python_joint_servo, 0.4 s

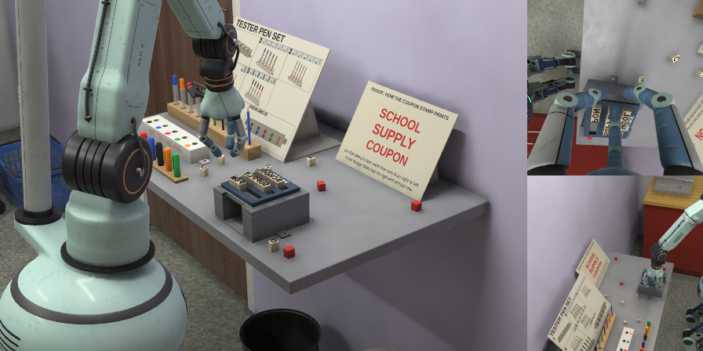R joints -30 9 124 -6 35 52, 341 200 138, 9 5 -99, 95 -30 7, 26, tips 0 -21 147, 19 11 146, -17 10 145. Torso joints 291. Base. Camera -531 -1244 868, 50 75 -43, 82 -57 -4
arm.servo_j([-0.523, 0.165, 2.172, -0.104, 0.602, 0.904])
arm.gripper.move(0.026)
arm.move_thumb(0.000, -0.021, 0.147)
arm.move_index(0.019, 0.011, 0.146)
arm.move_middle(-0.017, 0.010, 0.145)
torso.move(0.291)
base.move(0.000, 0.000, 0.000)

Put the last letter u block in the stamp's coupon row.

arm.servo_j([-0.698, 0.396, 1.833, -0.112, 0.786, 0.916])
arm.gripper.move(0.028)
arm.move_middle(-0.019, 0.011, 0.146)
